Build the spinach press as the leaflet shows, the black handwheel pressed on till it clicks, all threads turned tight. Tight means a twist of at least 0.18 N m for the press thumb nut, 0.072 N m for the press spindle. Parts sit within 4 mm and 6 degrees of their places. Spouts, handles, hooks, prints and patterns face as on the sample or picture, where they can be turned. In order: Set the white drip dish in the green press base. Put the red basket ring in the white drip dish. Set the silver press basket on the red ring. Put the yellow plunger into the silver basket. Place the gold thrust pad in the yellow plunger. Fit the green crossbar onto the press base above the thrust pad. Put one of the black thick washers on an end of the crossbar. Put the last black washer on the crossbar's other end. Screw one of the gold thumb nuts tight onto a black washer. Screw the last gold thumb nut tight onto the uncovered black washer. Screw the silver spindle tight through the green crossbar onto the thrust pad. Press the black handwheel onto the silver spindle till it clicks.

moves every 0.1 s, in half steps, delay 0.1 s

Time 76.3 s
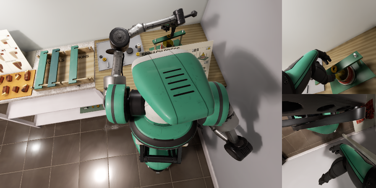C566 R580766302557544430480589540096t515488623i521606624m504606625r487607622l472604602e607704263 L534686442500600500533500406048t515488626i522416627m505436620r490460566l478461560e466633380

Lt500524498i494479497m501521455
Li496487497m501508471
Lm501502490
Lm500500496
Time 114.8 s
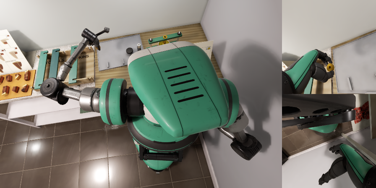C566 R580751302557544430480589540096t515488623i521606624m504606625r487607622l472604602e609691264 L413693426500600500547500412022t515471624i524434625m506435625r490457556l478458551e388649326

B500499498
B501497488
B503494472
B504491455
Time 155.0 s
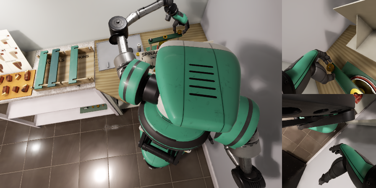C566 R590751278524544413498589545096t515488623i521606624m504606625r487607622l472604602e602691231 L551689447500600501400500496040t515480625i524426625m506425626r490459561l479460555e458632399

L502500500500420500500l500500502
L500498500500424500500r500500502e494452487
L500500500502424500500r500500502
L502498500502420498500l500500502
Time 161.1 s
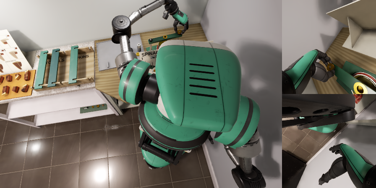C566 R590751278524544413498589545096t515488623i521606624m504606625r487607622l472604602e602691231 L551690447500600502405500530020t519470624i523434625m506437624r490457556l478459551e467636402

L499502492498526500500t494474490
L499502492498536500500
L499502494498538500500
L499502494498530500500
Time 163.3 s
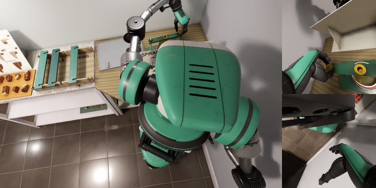C566 R590751278524544413498589545096t515488623i521606624m504606625r487607622l472604602e602691231 L550690446500600501433500574021t515471624i524437624m506433626r490457556l478459551e485639403

Lt500501500i500499500
Lt499501500i500498500m500498500
Lt499502500i500497500m500498500
Lt499505500i500494500m500495500r500501501l500501501
Lt499506500m500497500r500500503l501502503
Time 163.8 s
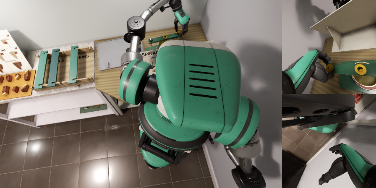C566 R590751278524544413498589545096t515488623i521606624m504606625r487607622l472604602e602691231 L551690446500600501433500574027t515474624i525434624m507431626r490457556l478459551e485639403

Lt499504500i499496501r500501504l501502505
L498498500t500501500r501503505l501501503
L498486500r500502505l500500502e500486498
L492472499t500502500i500497500m500497500r500501504l500500502
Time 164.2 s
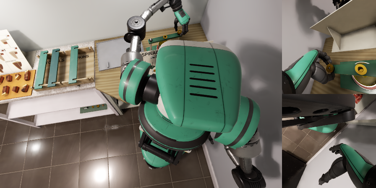C566 R590751278524544413498589545096t515488623i521606624m504606625r487607622l472604602e602691231 L551690446500600501433500574035t515479624i524429625m507428626r490458560l479461555e485639403

L469462495502504500500r500499503
L439464490500506500500r500500502
L410470487500506500500r500500502l501500502
L392482484500508500500
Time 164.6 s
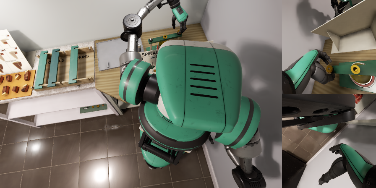C566 R590751278524544413498589545096t515488623i521606624m504606625r487607622l472604602e602691231 L542682445500600501435499576040t515480624i524426625m507425626r490459565l478461557e473635403

L385490481500508502500e404494482
L385492481498508502500l500500501e410494475
L387496481498508500500l500500501e416502472
L387502483498508500500e421504467
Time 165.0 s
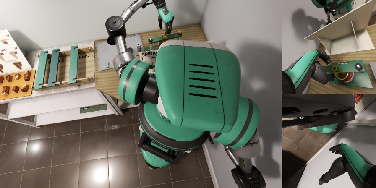C566 R590751278524544413498589545096t515488623i521606624m504606625r487607622l472604602e602691231 L519680441500600501439499580040t515480624i524426625m507425626r490459566l479461559e453635397

L387512483498508502500
L388518485498510502500
L392532484500510502500
L400548485500508502500
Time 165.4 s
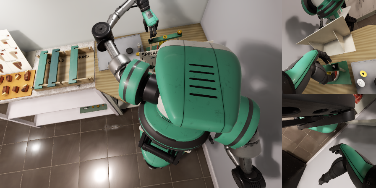C566 R590751278524544413498589545096t515488623i521606624m504606625r487607622l472604602e602691231 L495683437500600501445499583040t515481624i524426625m507425626r490459566l479461559e439637390

L417568488498506500500
L435586491498506500500
L461602495
L481608497e500516500
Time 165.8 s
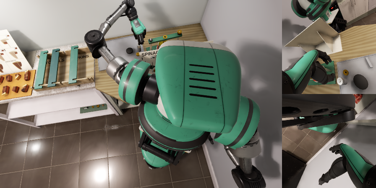C566 R590751278524544413498589545096t515488623i521606624m504606625r487607622l472604602e602691231 L479698434500600501449499586040t515481624i524426625m507425626r490459566l479461559e433643385

L494602501
L500586502
L502564500
L502542500
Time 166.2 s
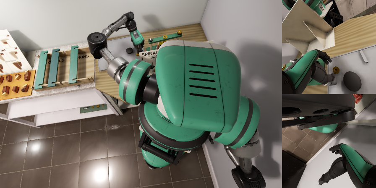C566 R590751278524544413498589545096t515488623i521606624m504606625r487607622l472604602e602691231 L477717434499600500449499586040t515481624i524426625m507425626r490459566l479461559e435645387

L500520500
hold
L500498500
hold
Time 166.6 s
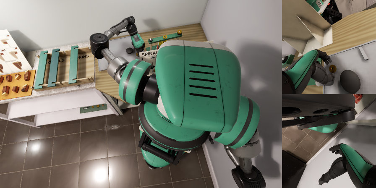C566 R590751278524544413498589545096t515488623i521606624m504606625r487607622l472604602e602691231 L477723434499600501449499586040t515481624i524426625m507425626r490459566l479461559e436647387

L500500500
L500508500500498500500
L502516500t500497500i500502500m500504500
L502522500500498498500t500492500i500508500m500509500
L500520500t500498500i500501500m500501499
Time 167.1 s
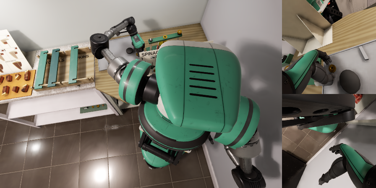C566 R590751278524544413498589545096t515488623i521606624m504606625r487607622l472604602e602691231 L477725434499600501448499586037t515479624i524427625m507427626r490459566l479461559e436648388

L500512500t501492498i499504499m500504498r500500498l500500499
Lt500498500i500503500m500505500r500501500l501500500
Lt500497500m500504500
Lt500499501i500503501m500503501r500500501l500500501
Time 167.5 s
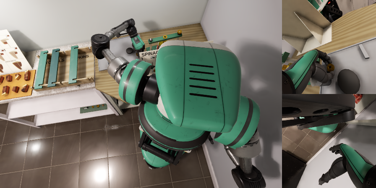C566 R590751278524544413498589545096t515488623i521606624m504606625r487607622l472604602e602691231 L477727434500600501448499585026t515473624i524432625m507433625r490460566l479461559e436648388

Lt500499500i499500500m500501500
Lt501492498i499503499m499504499r500499498l500500499
Lt501485496i499507498m499508497r500500497l501500497
Lt502482494i499509497m499509496
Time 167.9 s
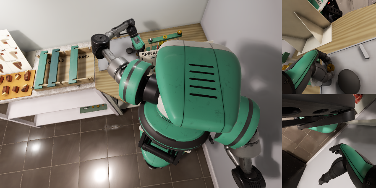C566 R590751278524544413498589545096t515488623i521606624m504606625r487607622l472604602e602691231 L477727434500600501448499585024t515472624i523433625m506435625r490459565l479461559e436648388

L500498500t501483495r500500497l501500497
L500486500t501482495i499510498m500510497r500500497
L500470500t501483495i499510498m500509497l500500498
L500446500r500500497l500500498
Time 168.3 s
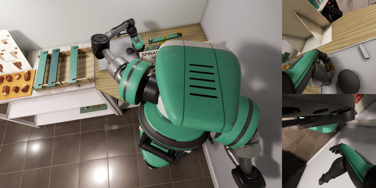C566 R590751278524544413498589545096t515488623i521606624m504606625r487607622l472604602e602691231 L477725434500600501448499585021t515471624i523434625m506436625r490460561l479461556e436648387

L500424500
L504408499500498502500i499509497r500499497l500499498e486470488
L508404499498492502500
L512418500498480500500
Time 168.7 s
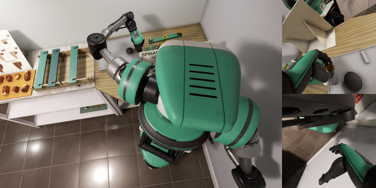C566 R590751278524544413498589545096t515488623i521606624m504606625r487607622l472604602e602691231 L478709434499600501447499585021t515471624i524435625m506436625r490459559l479460553e433643385

L514438500498470500500t500483495r499499498l500499498
L518450499500464500500
L522452500500462500500
L524454500498460498500r500498499l500499499
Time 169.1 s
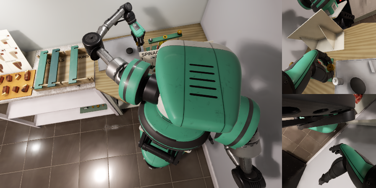C566 R590751278524544413498589545096t515488623i521606624m504606625r487607622l472604602e602691231 L481696434499600500429499571021t514471624i524435625m506436625r490458557l478459551e429641382

L528456499498460498500
L531460501500462500500
L533460500500462500500
L535462500500462500500
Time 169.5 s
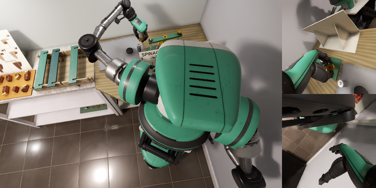C566 R590751278524544413498589545096t515488623i521606624m504606625r487607622l472604602e602691231 L488687435500600499412500548021t514471624i524435625m506436625r490457556l478458551e426640379

L536464500500462500500
L538466499500462500500
L540470499500462500500
L543480501500462500500
